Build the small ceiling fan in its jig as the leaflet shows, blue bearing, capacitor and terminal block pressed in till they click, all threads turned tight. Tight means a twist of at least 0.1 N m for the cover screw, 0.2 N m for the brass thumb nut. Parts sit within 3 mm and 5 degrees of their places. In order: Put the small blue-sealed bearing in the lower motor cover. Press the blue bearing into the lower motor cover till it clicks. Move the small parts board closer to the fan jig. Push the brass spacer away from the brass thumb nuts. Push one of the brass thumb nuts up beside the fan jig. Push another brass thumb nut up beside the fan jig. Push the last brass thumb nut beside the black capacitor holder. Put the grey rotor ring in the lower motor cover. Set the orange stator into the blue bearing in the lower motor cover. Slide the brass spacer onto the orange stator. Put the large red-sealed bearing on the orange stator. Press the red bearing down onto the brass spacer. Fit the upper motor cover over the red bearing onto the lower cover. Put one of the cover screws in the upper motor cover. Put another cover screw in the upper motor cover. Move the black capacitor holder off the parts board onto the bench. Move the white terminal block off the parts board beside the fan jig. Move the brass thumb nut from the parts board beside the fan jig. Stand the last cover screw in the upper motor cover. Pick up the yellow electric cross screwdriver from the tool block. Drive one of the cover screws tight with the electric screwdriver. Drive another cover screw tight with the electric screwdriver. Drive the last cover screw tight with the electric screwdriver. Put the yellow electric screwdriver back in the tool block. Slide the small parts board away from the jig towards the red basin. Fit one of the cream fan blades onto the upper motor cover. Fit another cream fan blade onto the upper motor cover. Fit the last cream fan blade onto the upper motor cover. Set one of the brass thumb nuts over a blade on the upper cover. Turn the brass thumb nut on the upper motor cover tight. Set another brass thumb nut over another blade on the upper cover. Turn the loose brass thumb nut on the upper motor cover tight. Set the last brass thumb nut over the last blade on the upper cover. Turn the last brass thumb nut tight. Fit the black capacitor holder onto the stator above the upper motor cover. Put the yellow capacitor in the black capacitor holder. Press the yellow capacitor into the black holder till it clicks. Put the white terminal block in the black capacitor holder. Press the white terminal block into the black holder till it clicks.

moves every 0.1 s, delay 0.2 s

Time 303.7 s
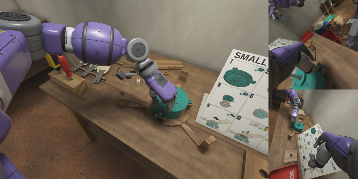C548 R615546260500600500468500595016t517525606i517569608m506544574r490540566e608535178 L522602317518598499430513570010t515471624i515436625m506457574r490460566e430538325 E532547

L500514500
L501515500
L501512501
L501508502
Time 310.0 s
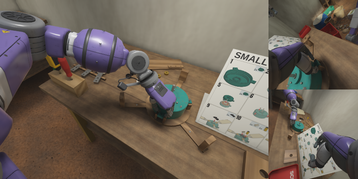C548 R615545260500600500467500595016t517525606i517569608m506544574r490540566e608535178 L523609317515598510425504566017t515475624i515431625m507457574r490460566e431538325 E532547

L502500498
L502500498
hold
hold
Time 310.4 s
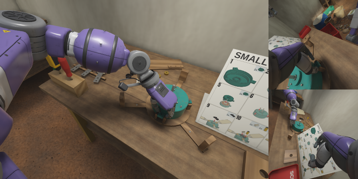C548 R615545260500600500467500595016t517525606i517569608m506544574r490540566e608535178 L524609316515598510425504566017t515476624i515431625m507457574r490460566e431538326 E532547

hold
hold
hold
hold
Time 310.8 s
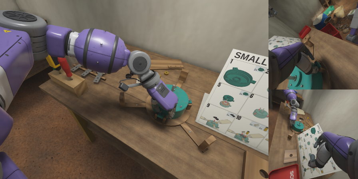C548 R615545260500600500467500595016t517525606i517569608m506544574r490540566e608535178 L524609316515598510425504566017t515476624i515431625m507457574r490460566e432538326 E532547

hold
L501500499
L502500498
L503500498
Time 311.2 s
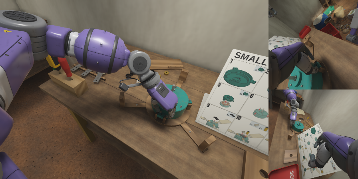C548 R615545260500600500467500595016t517525606i517569608m506544574r490540566e608535178 L524609316515598510425504566017t515476624i515431625m507457574r490460566e432538326 E532547

L503499498
hold
L502500498
hold
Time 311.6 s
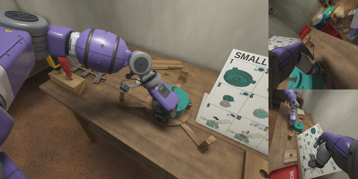C548 R615545260500600500467500595016t517525606i517569608m506544574r490540566e608535178 L525609315515598510425504566017t515476624i515431625m507457574r490460566e433538326 E532547

L501500499
hold
hold
hold
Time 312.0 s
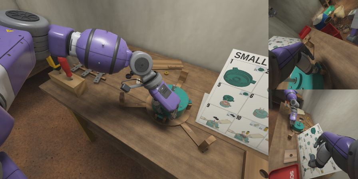C548 R615545260500600500467500595016t517525606i517569608m506544574r490540566e608535178 L526609315515598510425504566017t515476624i515431625m507457574r490460566e433538326 E532547

hold
hold
L500497500
L500494500
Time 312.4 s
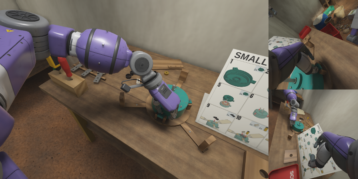C548 R615545260500600500467500595016t517525606i517569608m506544574r490540566e608535178 L526609315515598510425504566017t515476624i515431625m507457574r490460566e433538326 E532547

L502494499
L504497498
L504499498
L503501498
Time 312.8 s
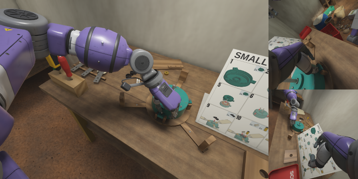C548 R615545260500600500467500595016t517525606i517569608m506544574r490540566e608535178 L526607315515598510425504566017t515476624i515431625m507457574r490460566e433537326 E532547

L501502498
L499502498
L497502498
L497501498
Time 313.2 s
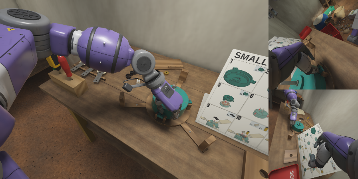C548 R615545260500600500467500595016t517525606i517569608m506544574r490540566e608535178 L527607314515598510425504566017t515476624i515431625m507457574r490460566e434538326 E532547

L497501498
L497501498
hold
hold
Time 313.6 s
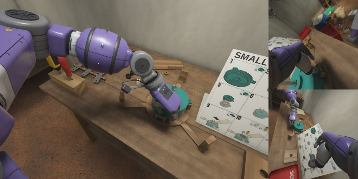C548 R615545260500600500467500595016t517525606i517569608m506544574r490540566e608535178 L526608313515598510425504566017t515476624i515431625m507457574r490460566e433538326 E532547

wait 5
L502497500
L503495501
L504496503
L504500504
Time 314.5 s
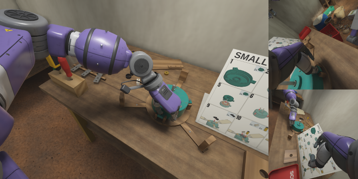C548 R615545260500600500467500595016t517525606i517569608m506544574r490540566e608535178 L526607313515598510425504566017t515476624i515431625m507457574r490460566e433538326 E532547

L503503503
L502504501
hold
hold
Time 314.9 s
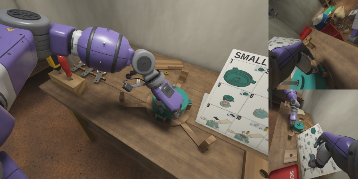C548 R615545260500600500467500595016t517525606i517569608m506544574r490540566e608535178 L528607314515598510425504566017t515476624i515431625m507457574r490460566e434538326 E532547

L498501499
L497501498
L497501498t501500500
L497502498
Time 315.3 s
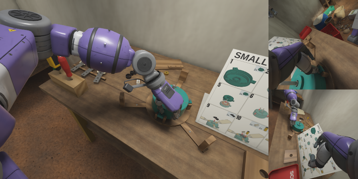C548 R615545260500600500467500595016t517525606i517569608m506544574r490540566e608535178 L528607314515598510425504566017t515475624i515431625m507457574r490460566e434538326 E532547

L497502498
L497501498
hold
L500500499
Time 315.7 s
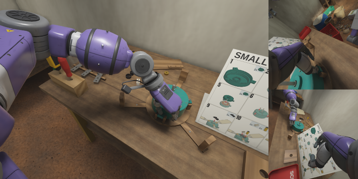C548 R615545260500600500467500595016t517525606i517569608m506544574r490540566e608535178 L526608313515598510425504566017t516475624i515431625m507457574r490460566e433538326 E532547

hold
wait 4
L500497500
L499495501
L496497505e496496499
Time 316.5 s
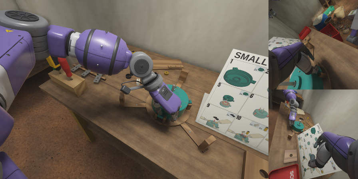C548 R615545260500600500467500595016t517525606i517569608m506544574r490540566e608535178 L526608312515598510425504566017t515475624i515431625m507457574r490460566e433538326 E532547

L494500508
L494502510
L494504509
L496506507
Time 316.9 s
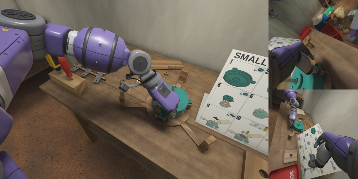C548 R615546260500600500467500595016t517525606i517569608m506544574r490540566e608535178 L524607315515598510425504566017t515475624i515431625m507457574r490460566e432537326 E532547

L499507504
L501505501
hold
L500500500
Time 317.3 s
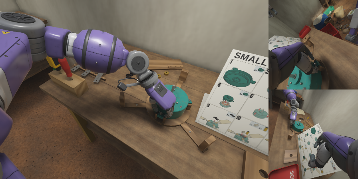C548 R615546260500600500467500595016t517525606i517569608m506544574r490540566e608535178 L523610317515598510425504566017t515475624i515431625m507457574r490460566e431539325 E532547

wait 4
L501500497
L502500494
hold
L502500499
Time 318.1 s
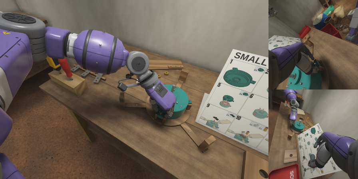C548 R615546260500600500467500595016t517525606i517569608m506544574r490540566e608535178 L523610317515598510425504566017t515475624i515431625m507457574r490460566e431539325 E532547

L502501501
L503501501
L503500501
L503500500
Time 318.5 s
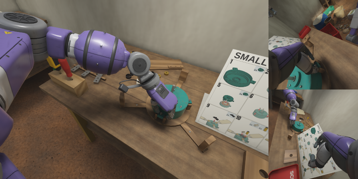C548 R615546260500600500467500595016t517525606i517569608m506544574r490540566e608535178 L524610316515598510425504566017t515475624i515431625m507457574r490460566e432539326 E532547

L502500499
L502500498
hold
hold
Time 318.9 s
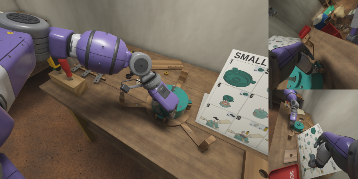C548 R615546260500600500467500595016t517525606i517569608m506544574r490540566e608535178 L525610316515598510425504566017t515475624i515431625m507457574r490460566e433539326 E532547

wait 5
L501500499
L502500498
L502500498
L502500498
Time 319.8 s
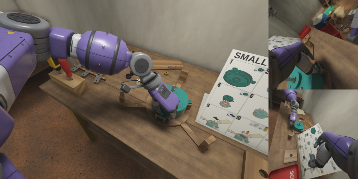C548 R615546260500600500467500595016t517525606i517569608m506544574r490540566e608535178 L526610315515598510425504566017t516475624i515431625m507457574r490460566e433539326 E532547

L503500498t499499500
L503500498t499498500
hold
L501501499500499500500
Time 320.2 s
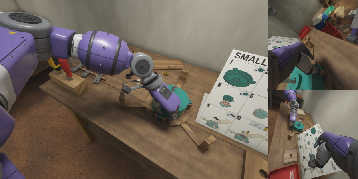C548 R615546260500600500467500595016t517525606i517569608m506544574r490540566e608535178 L527610314515598510425504566019t515477625i515431625m507457574r490460566e434539326 E532547

L500501500500497500500t500495499
L500501501500495500500t500494499
L499501502500492500500t500494499e497493500
L498500503500489500500t500497499i500502500
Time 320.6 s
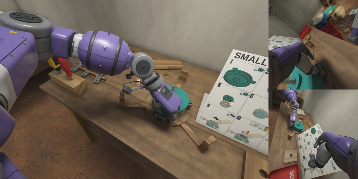C548 R615546260500600500467500595016t517525606i517569608m506544574r490540566e608535178 L527610314514598511424504565020t515478625i515431625m507457574r490460566e434539326 E532547

L497500504500488500500t500499500i500504500
L497500504500488500500t500501500
L498501503500490500500i500504500
L499500502500494500500t501500500i499500500
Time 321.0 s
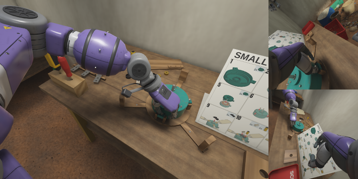C548 R615545260500600500468500595016t517525606i517569608m506544574r490540566e608535178 L526609315513598513416504554015t515475624i515432625m507457574r490460566e432536326 E532547

L499500501500497500500t501495499i501503499m500500499r500500499
Lt500498500i500502500m500500501r500500501
L500500500t500496500i500503500
Lr500500501
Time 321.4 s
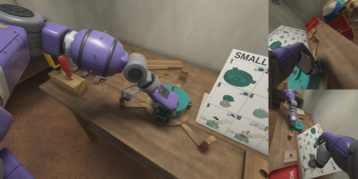C548 R615545260500600500467500595016t517525606i517569608m506544574r490540566e608535178 L525610316511598514411504545014t515475624i515435625m507456574r490460566e431535326 E532547

Lt500497500
Lt499500500
Lt500497499i501504499m500500498r500500498
Lt500500501i500499500m499500500r500500499
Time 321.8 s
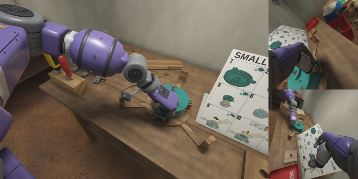C548 R615545260500600500467500595016t517525606i517569608m506544574r490540566e608535178 L525610316511598514411504545009t515471624i515438625m507457575r490460566e431535326 E532547

Lt500497500i500502500m499500499r500500499
Lm500500497r500500498
Lt500499500i500499500m500500501r500500501
Lt500496499i500502499m500500499r500500499
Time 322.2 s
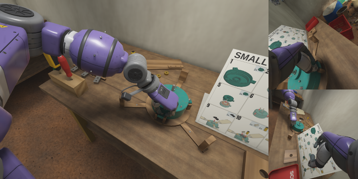C548 R615545260500600500467500595016t517525606i517569608m506544574r490540566e608535178 L525610316511598514411504545007t515469624i516439625m506457574r490460565e431535326 E532547

Lt500500501i499498500m500500502r500500502
hold
hold
Li500499501
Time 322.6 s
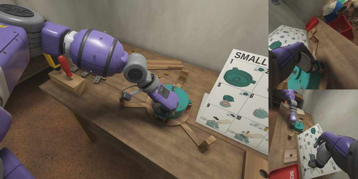C548 R615545260500600500467500595016t517525606i517569608m506544574r490540566e608535178 L525610316511598514411504545006t515469625i516440625m506457573r490460565e431535326 E532547

Lt501499499
L499498500
L499496500
L500494499500501500500
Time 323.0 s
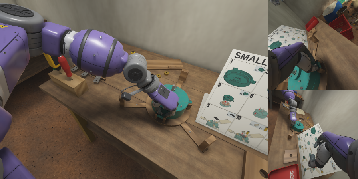C548 R615545260500600500467500595016t517525606i517569608m506544574r490540566e608535178 L525610316511598514411504545007t515469625i515438626m506457574r490460566e431535326 E532547

L503493498500502500500
L505494498500503500500
L507497498500503500500
L505501498500503500500
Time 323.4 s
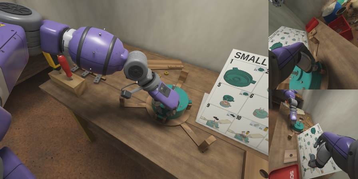C548 R615545260500600500468500595016t517525606i517569608m506544574r490540566e608535178 L526607316512598514411504546006t516468624i516438626m506457574r490460566e431534325 E532547

L503504499
L501504499
hold
L498502500t499500500
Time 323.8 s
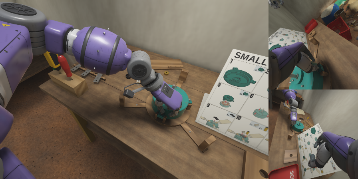C548 R615545260500600500467500595016t517525606i517569608m506544574r490540566e608535178 L528607315512598513413504549007t516469624i516438626m506457574r490460566e433535326 E532547

L497502500
L496501500
L496500499
L495500499
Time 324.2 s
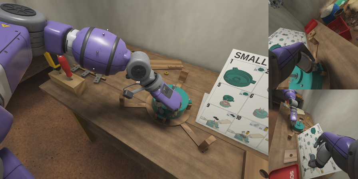C548 R615545260500600500467500595016t517525606i517569608m506544574r490540566e608535178 L527608315512598513413504549007t515469624i516438626m506457574r490460566e432535326 E532547

L495501500
L496501500
L497501500
L497501500
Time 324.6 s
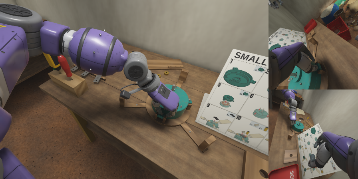C548 R615545260500600500467500595016t517525606i517569608m506544574r490540566e608535178 L525608315512598514413504549007t515469624i516438626m506457574r490460566e431535325 E532547

L498500500
L499498500
L500495501
L497496503500503500500
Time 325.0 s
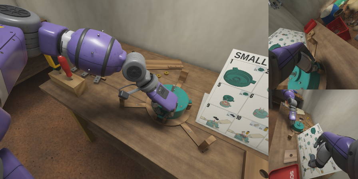C548 R615545260500600500467500595016t517525606i517569608m506544574r490540566e608535178 L524608315512598513413504549007t515469624i516438626m506457574r490460566e429535325 E532547

L495498506500506500500e497498499
L493500507500507500500e497499499
L494500507500507500500
L496501505
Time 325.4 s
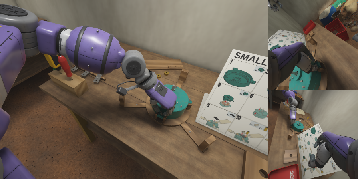C548 R615546260500600500467500595016t517525606i517569608m506544574r490540566e608535178 L523607317513598513416504554007t515469624i516438626m506457574r490460566e428535325 E532547

L499499502
hold
hold
hold
hold
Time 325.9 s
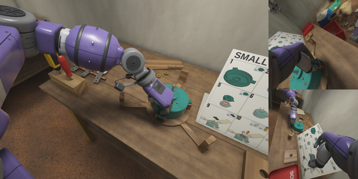C548 R615545260500600500468500595016t517525606i517569608m506544574r490540566e608535178 L521607318513598512418504558007t515469624i516438626m506457574r490460566e428535325 E532547

hold
L500501503
L500501505
L500503504
L500504501
L500503500
